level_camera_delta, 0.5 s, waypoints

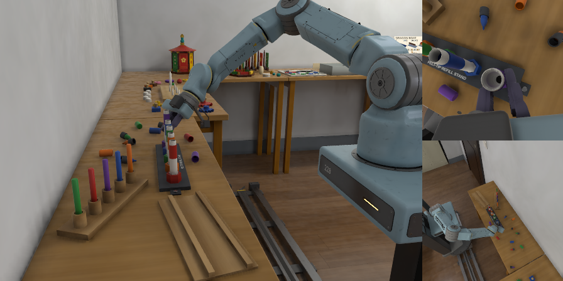R -123 293 1026, -53 70 -47, -66 1 75, 17. Base. Camera 361, 0 30 95, 100 0 0

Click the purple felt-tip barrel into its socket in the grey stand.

R500514499500500500483 B500500500
